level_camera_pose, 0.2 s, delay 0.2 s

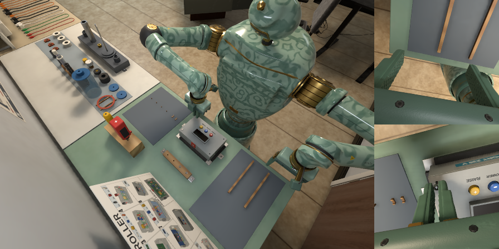R 46 665 447, 0 100 0, 72 0 -70, 8. L 352 630 166, 0 100 0, -72 1 70, 90. Base. Camera 1616, 0 86 51, 100 0 0
R511666362500600500572500430008 L588658291500600500428501570090 B500500500

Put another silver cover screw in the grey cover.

R511668362500600500571500430000
